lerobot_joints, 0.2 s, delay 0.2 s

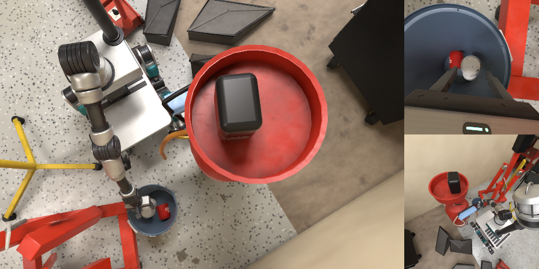R joints 22 118 2 32 -6 13 3, 573 -215 214, 28 -11 -95, -36 -93 0, 86. Torso joints 25. Camera 624 166 1963, -14 7 -99, 51 86 -1
{"j1.pos": 22.0, "j2.pos": 117.8, "j3.pos": 2.2, "j4.pos": 31.6, "j5.pos": -5.6, "j6.pos": 13.2, "j7.pos": 3.1, "grip.pos": 68, "t1.pos": 25.4}

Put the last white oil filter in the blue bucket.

{"j1.pos": 21.6, "j2.pos": 100.9, "j3.pos": 0.6, "j4.pos": 57.1, "j5.pos": -5.2, "j6.pos": 4.4, "j7.pos": 4.5, "grip.pos": 68, "t1.pos": 25.4}
